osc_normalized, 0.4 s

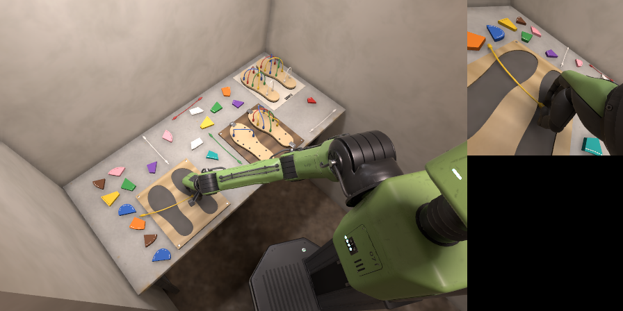R 441 -404 19, -1 12 -99, 52 -85 -11, 8, tips 17 31 106, 18 64 108, 6 43 74, -10 40 66. Base. Camera 393 54 1105, -12 -48 -87, -97 22 1

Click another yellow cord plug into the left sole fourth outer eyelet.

[0.003, -0.005, 0.157, -0.026, 0.009, -0.001, 0.83, 0.000, 0.000, 0.000, 0.000, 0.000, 0.000, 0.000, 0.000, 0.000, 0.000, 0.000, 0.000, 0.000, 0.000, 0.000]
